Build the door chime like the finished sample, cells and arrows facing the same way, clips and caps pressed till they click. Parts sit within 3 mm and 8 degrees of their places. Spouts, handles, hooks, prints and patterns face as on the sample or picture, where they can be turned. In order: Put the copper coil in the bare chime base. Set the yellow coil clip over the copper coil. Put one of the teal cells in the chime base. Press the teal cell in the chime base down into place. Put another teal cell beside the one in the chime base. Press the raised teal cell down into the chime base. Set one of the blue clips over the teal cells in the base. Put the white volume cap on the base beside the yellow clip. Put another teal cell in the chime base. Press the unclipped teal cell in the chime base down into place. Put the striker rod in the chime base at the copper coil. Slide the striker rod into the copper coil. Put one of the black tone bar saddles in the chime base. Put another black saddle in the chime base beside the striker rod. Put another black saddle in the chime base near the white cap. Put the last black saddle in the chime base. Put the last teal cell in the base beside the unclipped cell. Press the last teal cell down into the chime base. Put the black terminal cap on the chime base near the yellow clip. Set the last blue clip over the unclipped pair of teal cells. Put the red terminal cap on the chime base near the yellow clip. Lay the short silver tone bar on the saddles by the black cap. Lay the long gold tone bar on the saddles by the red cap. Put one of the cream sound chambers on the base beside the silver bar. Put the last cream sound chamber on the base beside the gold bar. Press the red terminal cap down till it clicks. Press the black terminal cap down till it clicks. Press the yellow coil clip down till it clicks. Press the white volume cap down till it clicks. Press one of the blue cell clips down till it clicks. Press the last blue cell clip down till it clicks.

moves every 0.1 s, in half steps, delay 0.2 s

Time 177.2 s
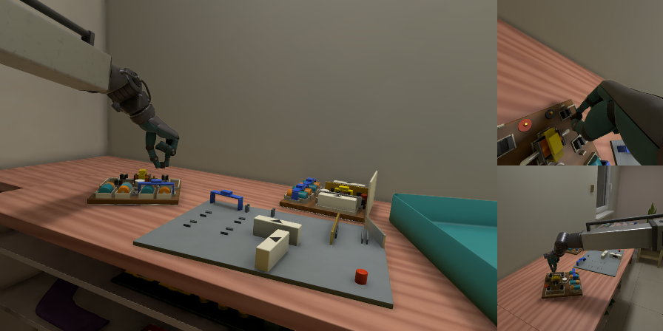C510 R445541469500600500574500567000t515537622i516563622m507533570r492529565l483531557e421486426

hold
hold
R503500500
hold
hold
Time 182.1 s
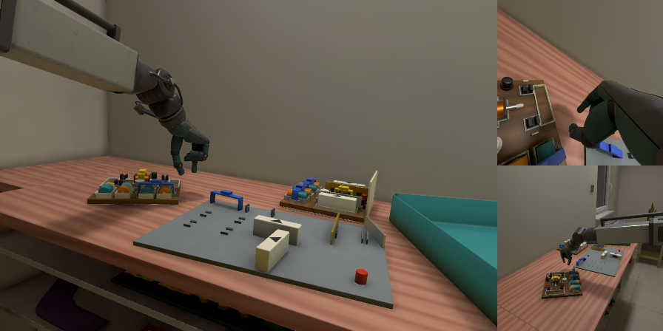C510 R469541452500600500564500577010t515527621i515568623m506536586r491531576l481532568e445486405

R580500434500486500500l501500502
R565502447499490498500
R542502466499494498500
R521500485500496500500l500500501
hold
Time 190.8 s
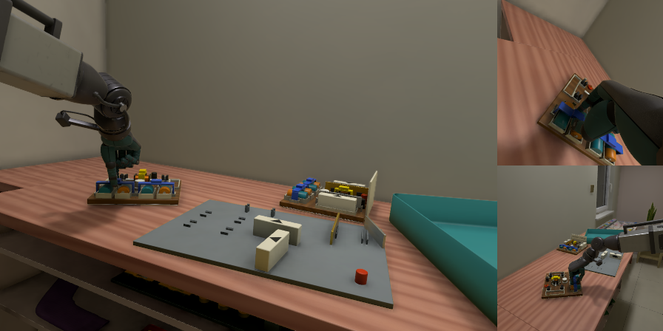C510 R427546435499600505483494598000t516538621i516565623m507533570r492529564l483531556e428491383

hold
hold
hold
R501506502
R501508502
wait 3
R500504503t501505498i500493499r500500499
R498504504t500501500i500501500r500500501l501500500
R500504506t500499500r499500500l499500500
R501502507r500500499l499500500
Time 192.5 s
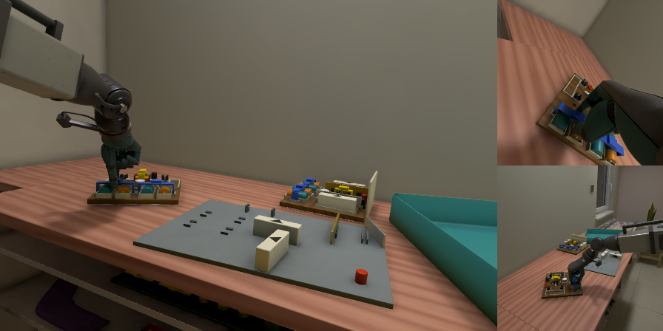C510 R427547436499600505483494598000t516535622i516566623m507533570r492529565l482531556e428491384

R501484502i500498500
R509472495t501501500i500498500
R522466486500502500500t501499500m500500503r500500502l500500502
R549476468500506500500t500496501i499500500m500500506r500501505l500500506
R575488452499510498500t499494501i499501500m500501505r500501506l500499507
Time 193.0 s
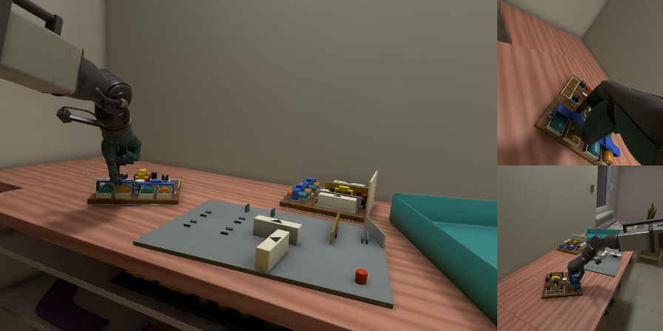C510 R427543436499600505483494598001t516534621i516566623m507533570r492529565l483531556e428488384

R593498439497512500500i499502500m499502510l500500505
R603500430497512500500m499502507r499501503l500501507
R606500427497512500500t500498500m500502505r499501503l500501506
R606500430499512498500m500501503r500501503l500501506
R606502430499514498500m500501503r500501503
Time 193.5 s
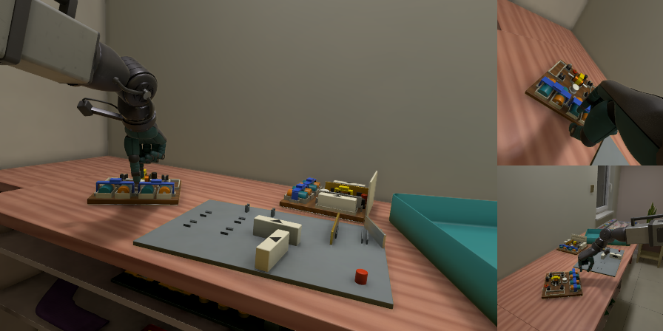C510 R447540422499600505492495600008t515528622i515567623m506534581r492530572l482531564e443485371

R608502429497514500500m500501503r500500502
R608500429496514498500m500501503r500500502l500501502
R608500429496514498500
R606500430497512500500
R606500430497512500500
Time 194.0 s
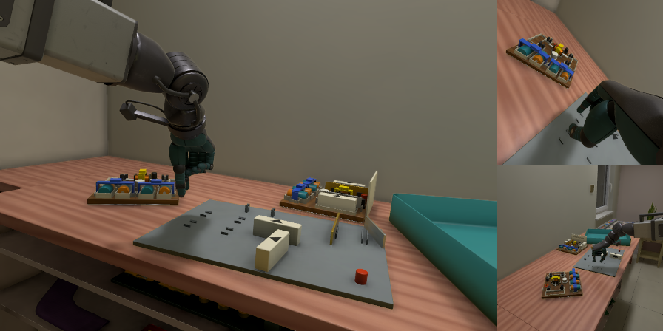C510 R476540403500600504504496600010t515527622i515568623m506536585r492531577l482532570e463485355

R606502430497514500500
R606502430497514500500
R606500430496514498500
R606500430496514498500
R608500429497514500500
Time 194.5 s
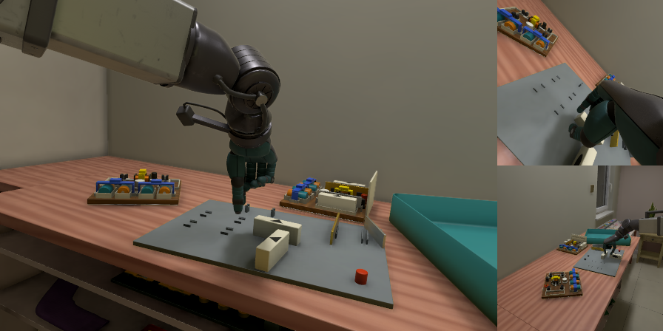C510 R502540385499600503515497599010t515527622i515568623m506536586r492531578l482532570e485485340

R608500429499512498500
R605500432499512498500
R597504435496512498500
R582518445497512500500
R560532462497508500500
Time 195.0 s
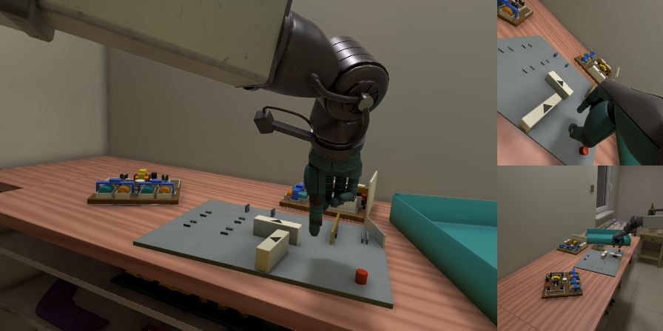C510 R534540364500600501528499596010t515527622i515568623m506536586r492531578l482532570e508485325

R533532480
R512522492499502498500
R501512502
hold
hold
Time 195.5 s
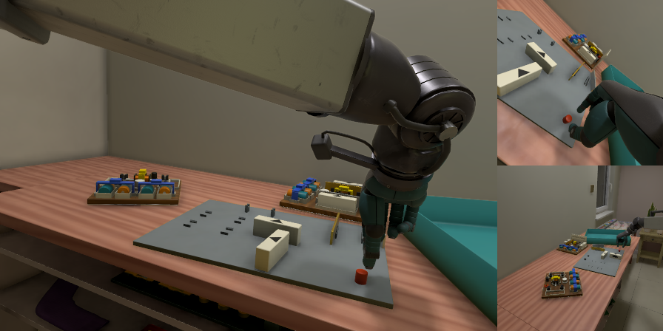C510 R548546354499600500534500594010t515527622i515568623m506536586r492531578l482532570e520490319

hold
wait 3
R497498503
hold
hold
hold
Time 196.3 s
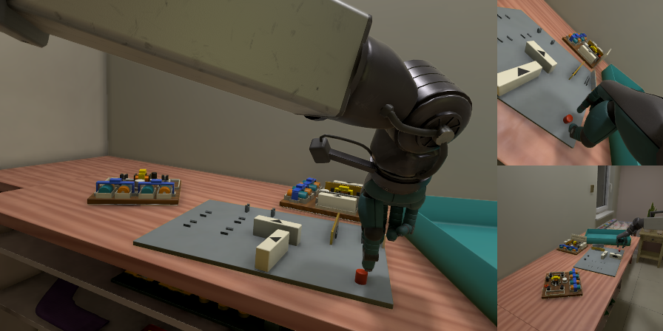C510 R548546354500600500534500594010t515527622i515568623m506536586r492531578l482532570e519490319

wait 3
R498506504
R497514508
R497522508
R498524507
R498520504
R500516503
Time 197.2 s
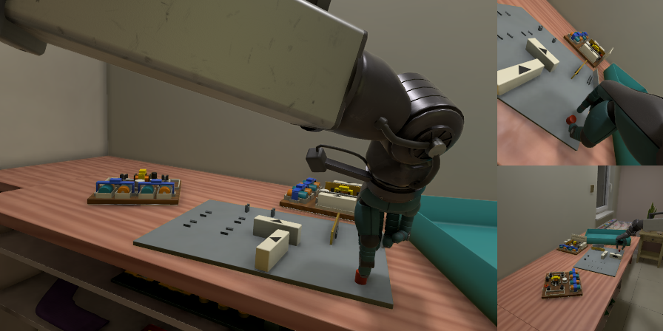C510 R548550355500600500534500594010t515527622i515568623m506536586r492531578l482532570e519493320

R498512501
R498510501
hold
hold
hold
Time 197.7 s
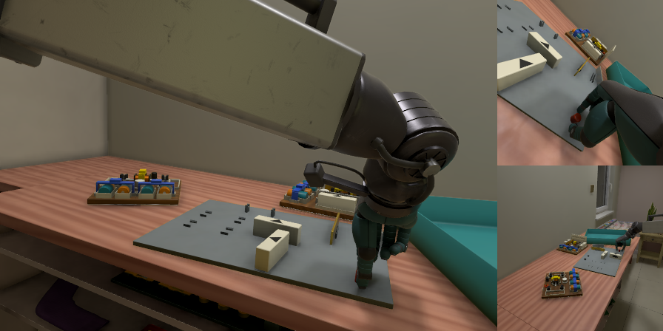C510 R547554356500600500534500594010t515527622i515568623m506536586r492531578l482532570e519497320

Rt500503500i500499500
Rt500505500i500498500
Ri500498500
Rt500504500i501497500
Rt500504500i501496499
Rt500504500i501495499
Rt500504500i500499500
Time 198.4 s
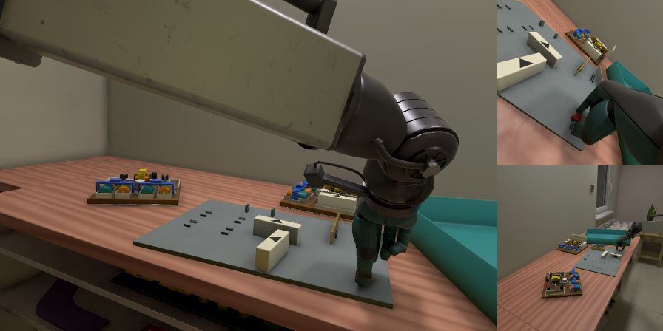C510 R547554356500600500534500594004t515532622i515565623m506536586r492531578l482532570e519497320

Rt500501499i499503500
Rt500505498i500498500m500499498r500499498l501500499
Rt501508496i501491498m500498496r500499496l501499496
R498496501t501509496m500498496l502499496
R498490501t501510497i501490498m500498496r500499496l502499496
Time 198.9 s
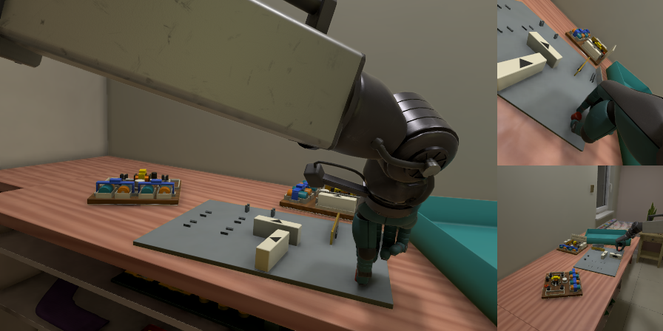C510 R547554356500600500534500594001t515535622i515565623m506536586r492531578l482532570e519497320

R498474504m500498496r500499496l502500496
R497452505m500499496r500499496l501499496
R485442516t501512497i502489498m500499496r500499496l501499496
R466440534t501513496i501490498m500499496r500499496l500499496
R443456557m500499496r500499496
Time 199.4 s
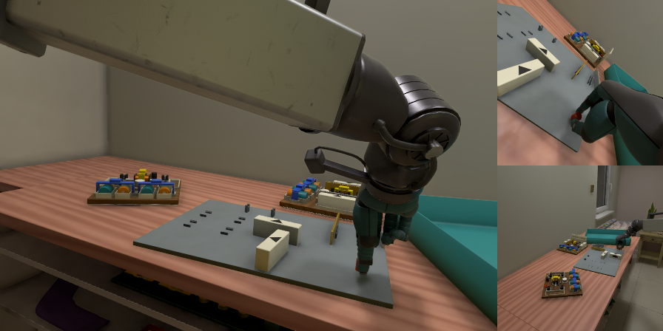C510 R547550356500600500534500594000t515536621i516563622m506533580r492530573l484531564e519492320

R423474576m500499496r500499496
R412490588m500500496r500500496l500501499
R408498592
R408502592
R408500592t502513495m500500498r500500497l501500499
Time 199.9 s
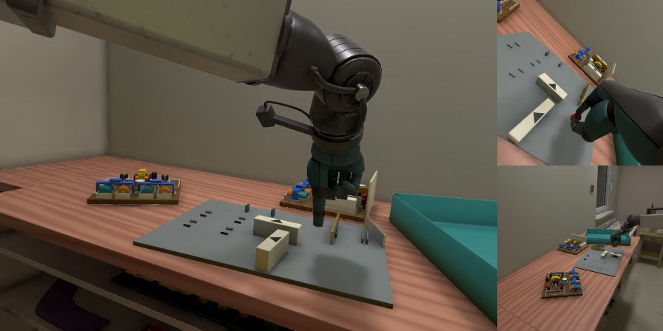C510 R531538372500600500534500594000t515536622i516562622m507532573r492528567l483530558e504483333

R408500592
R408502592
R408502592502500499500
R408500592
R408500592
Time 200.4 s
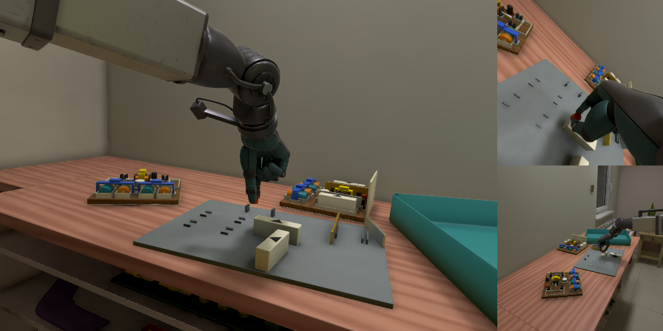C510 R509538394500600499534501594000t515536622i516562622m507532571r492528565l483531556e482483353

R411500592
R409500594
R409500591
R409500591
R409500591
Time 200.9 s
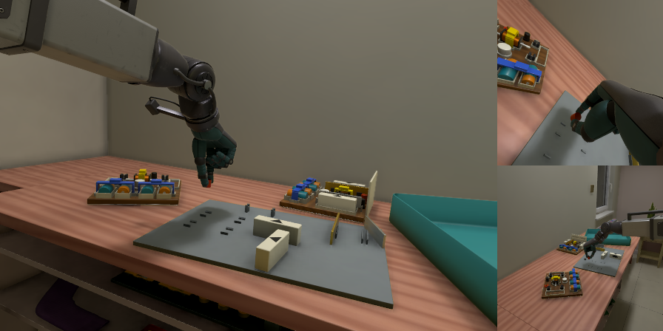C510 R483538418501600500534500594000t515536622i516562622m507532570r492528564l483531556e461483374

R409500591
R409502591
R408502592
R409500591
R411500590
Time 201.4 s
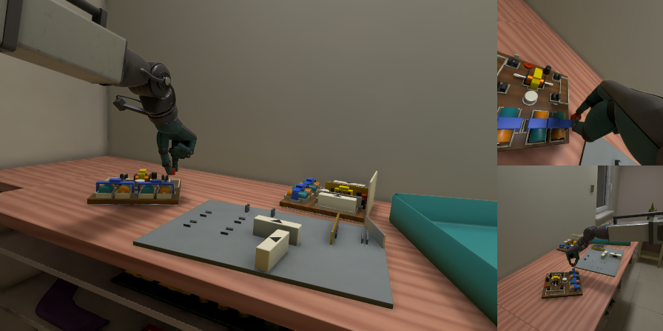C510 R456539445500600500534500594000t515536622i516562622m507532570r492528564l483531556e441484396

R412500591
R420502582
R434508567
R457514545
R479520521
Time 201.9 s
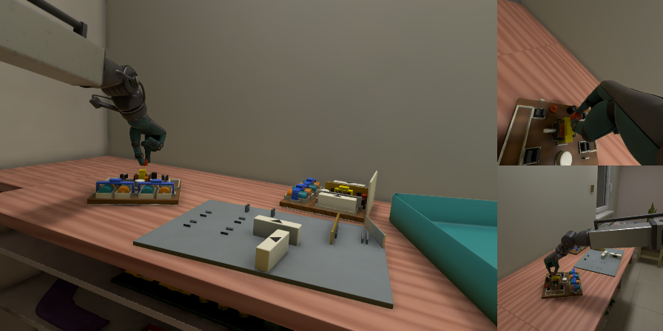C510 R431539469500600499534500594000t515536622i516562622m507532570r492528564l483531556e421484418

R494518505
hold
R501502502
R501500502
hold
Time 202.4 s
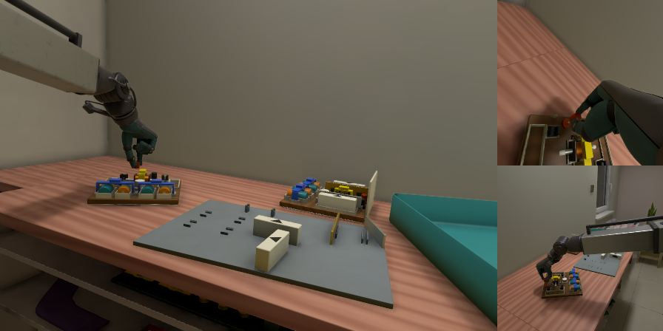C510 R425543475500600500534500594000t515536622i516562622m507532570r492528564l483531556e416488424

hold
Rt503513495i501492498
R503500497
hold
Ri502489498
hold
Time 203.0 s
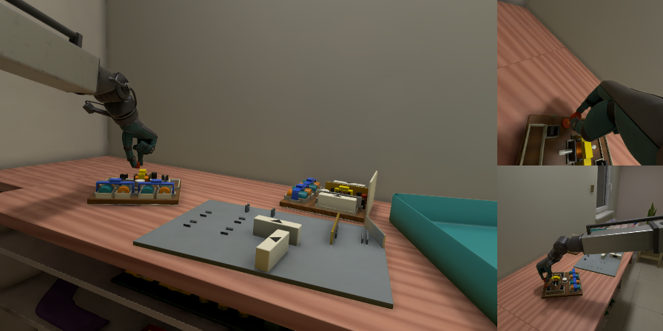C510 R425543475500600500534500594000t516538621i515564622m507532570r492528564l483531556e416488424

hold
hold
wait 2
R502508499
R502516496
R502524496499502498500
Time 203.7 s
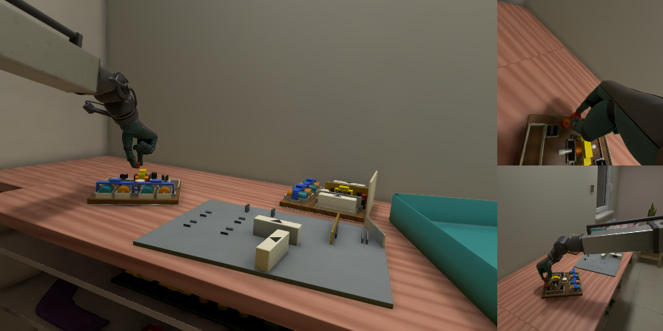C510 R425543475500600500534500594000t517538621i516564622m507532570r492528564l483531556e416488423

R500526497
R500522500
R501516502
R503512500
R502510499t500511496
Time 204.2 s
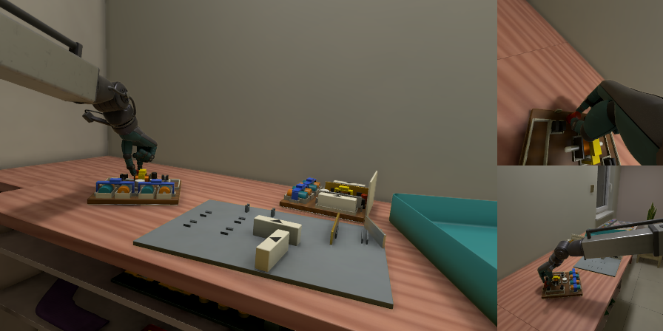C510 R426549474501600499535500594000t517538621i516564622m507532570r492528564l483531556e416492423

hold
hold
R501504502t500509497i500492499
R503504503t500503499i500497500r500500499
Rt501500500i500501500r500499500
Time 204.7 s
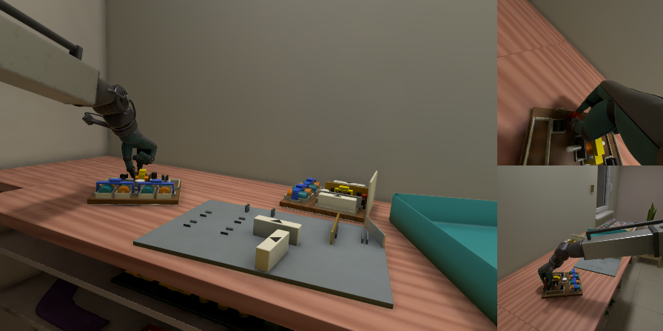C510 R426550474501600500535500594000t516537622i516563622m507532570r492528564l483531556e416494423

R503502503r499500500
R504502505t500500499i500502500r500501500
Rt500500499r500501500
R501502504t500498499i500503500
Rt500497500i500503501r500500499
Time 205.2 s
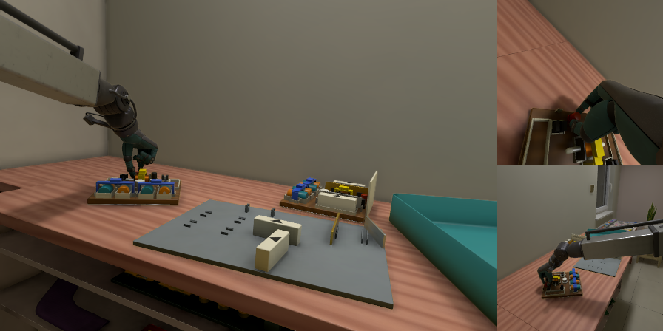C510 R426550475501600499535500594000t517534622i516564623m507532570r492529565l484531556e416494424

R501494502i500502500
R500484500
R500468497m500500502r500500501l500500502
R500458497t499498500i499500500m500502506r499501507l499500502
R500464497m500501506r499501505l499501507
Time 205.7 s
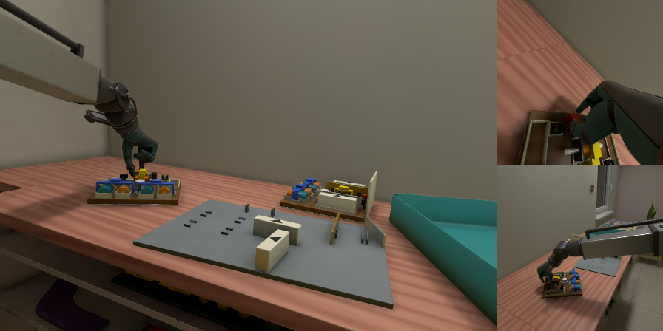C510 R426548475501600499535500594003t517531622i516567623m507532570r493529565l484531556e416493424

R499476498t499498500m500503511r499502509l500500509
R499490498l500501509
Rt499499500m500503505l500501506
Rm500501503r500501502l499502504
Rm500501504l500501502
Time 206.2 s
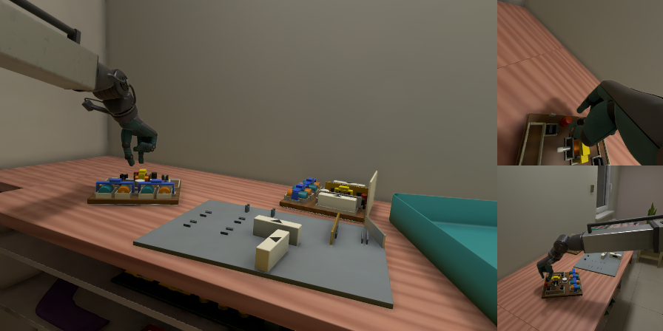C510 R426541474501600499535500594007t516529622i515567623m507535583r492531576l483531567e416486423

Rr500500501l500500502
Rt500496502i500505501m499502506
Rt500485503i502518500m498512519l500500501
Rt500472502i505528498m498536533
Rt500469499i508527497m500556530
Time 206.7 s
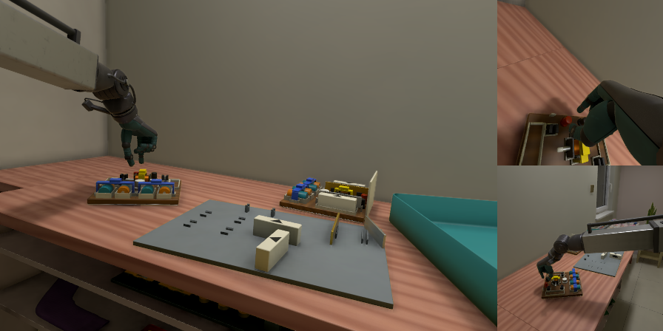C510 R426541474501600499535500594010t515527622i515568623m506537588r492531578l482532570e416486423

Rt500476497i506519496m501548515
Ri504510497m502531502
Rm501516499
hold
R503500500t500502500i500498501m500496500
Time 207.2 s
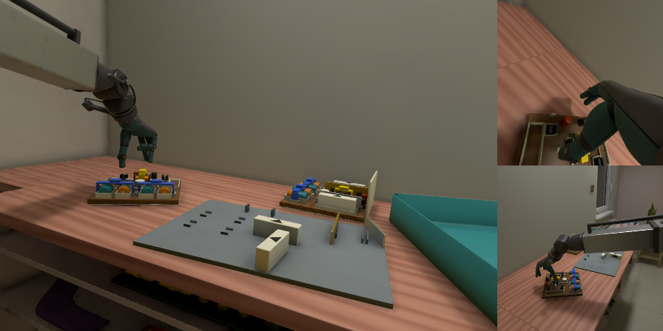C510 R426541474501600499535500594093t515491622i523603619m506599623r492531578l482532570e416486423

R509500498t500506500i500495502m500490500
R519500492500504500500t500509500i500492502m500488500
R544500475500512500500t500510500i500491502m500489500
R573498459500520500500t500510500i500491502m500489500
R596498446500524500500t500511500i500493502m500489500
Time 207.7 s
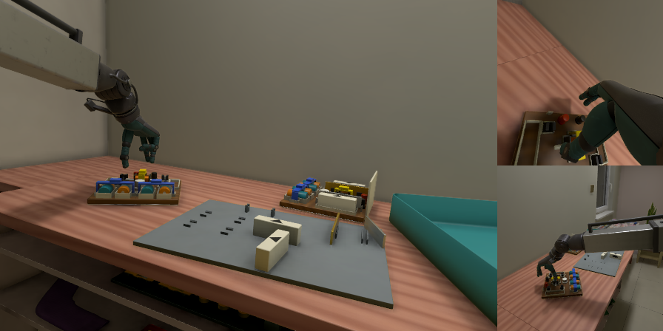C510 R428541473501600499537500593082t515498622i524597621m506593623r492531578l482532570e417486422

R610500440500526500500t500511500i500492501m500489500
R614500437500530500500t500509500i500491500m500489500
R613500438500530500500t500507500i500489500m500489500
R613502438499530498500t500506500i500489500m500489500
R614502437499530498500t500506500i500489500
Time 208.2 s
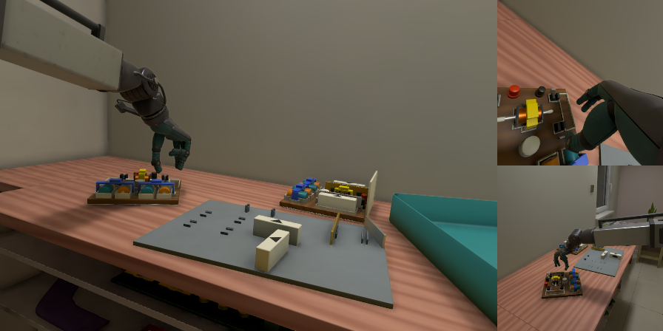C510 R453541459500600500556500583054t515512622i524585623m506577623r492531578l482532570e434486411

R613502438499528498500t500507500i500489500m500495500
R613502438499528498500t500507500i500490500m500496500
R615502438499530498500t500508500i500495500
R613504438499530498500t500509500i500496500
R613504438500530497500t500505500
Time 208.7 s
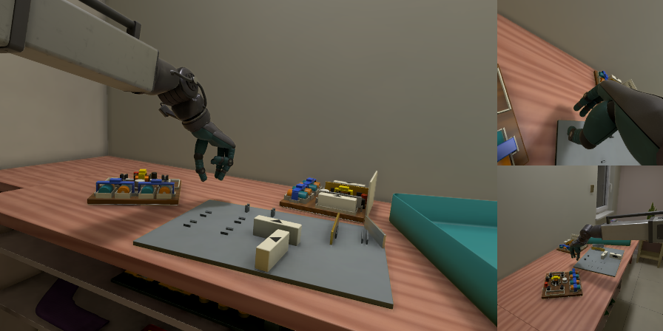C510 R484541442500600500576500565029t515522622i524567623m506565623r492531578l482532570e454486399

R613504438500530497500t500505500
R614504439499530498500t500506498i499496499m500497499r500500498
R612504441499528498500t500502500i500499500m501500500r500500499
R613504438499528498500i500501500
R613504438500530500500m500502500
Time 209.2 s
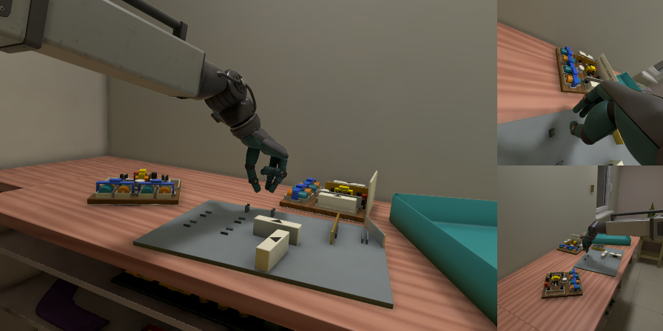C510 R518542423500600500592500539014t515533621i523561623m506562622r492531578l482532570e477487390

R611504439499530498500
R613504438499530498500
R611502439499530498500
R607502443499528498500
R590502452500524497500
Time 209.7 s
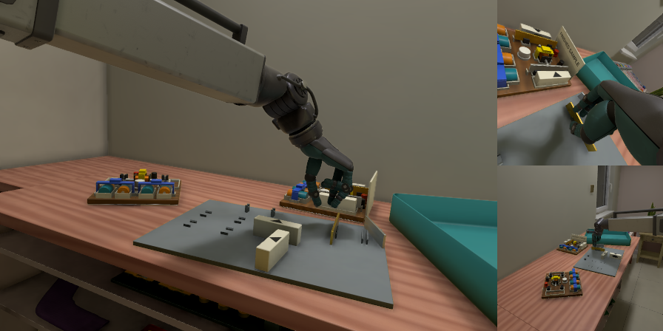C510 R548543406499600500599501512017t515532622i524563623m506563623r492531578l482532570e502488383

R572502462500518497500
R541500478499510498500
R516500491
R503500500499502498500
hold
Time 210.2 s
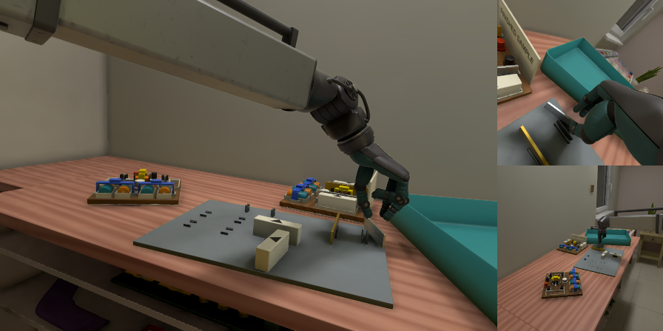C510 R567544396500600500600500496017t515532622i524563623m506564623r492531578l482532570e521489378

R497500503500500500500
hold
R498498501
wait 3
R497498503
hold
hold
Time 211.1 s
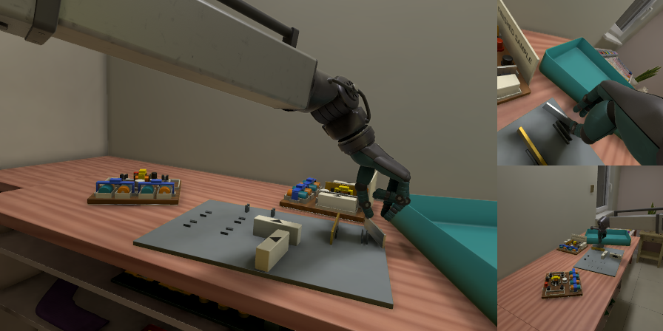C510 R568544396500600500600500495017t515532622i524563623m506564623r492531578l482532570e521489378

hold
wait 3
R501508504
R504516507500498500500
R504522507
R502524506
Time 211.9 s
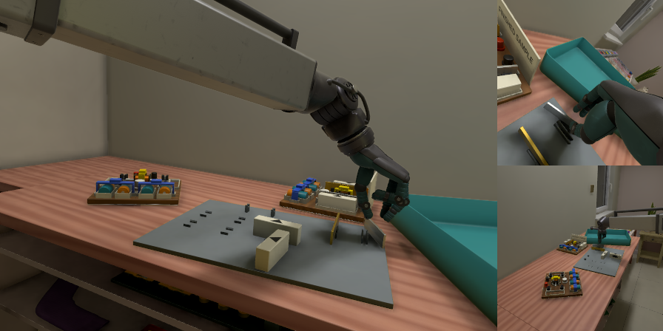C510 R568544396500600500600500495017t515532622i524563623m506564623r492531578l482532570e521489378

R500522503
R498518501
R498512501
R500508503
R498504501
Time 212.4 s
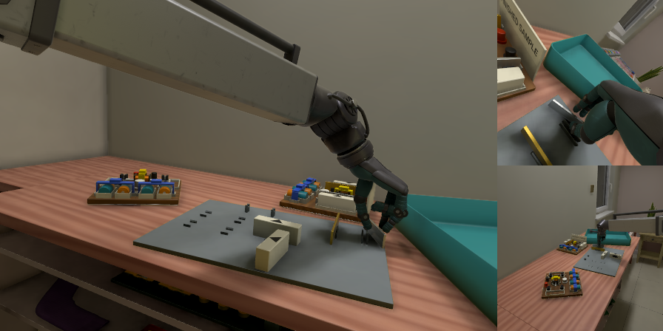C510 R568551397500600500600500496017t515532622i524563623m506564623r492531578l482532570e522495379

R498502501
hold
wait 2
Rt500505499i500495499m500497500
Rt500506500i500494499m500496501
Rm500496500
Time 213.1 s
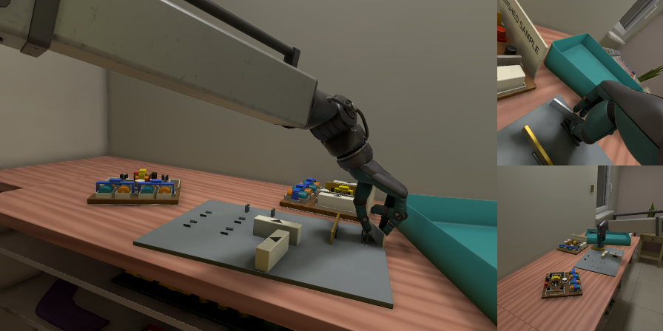C510 R568552397500600500600500496016t515532622i524563623m506563623r492531578l482532570e522496379

Rt500504500m500495500
Rt500505500i500496499m500495500
Ri500496499m500495500
Rt499500500i500496499m500495500
Rt501509496i499497499m500496498
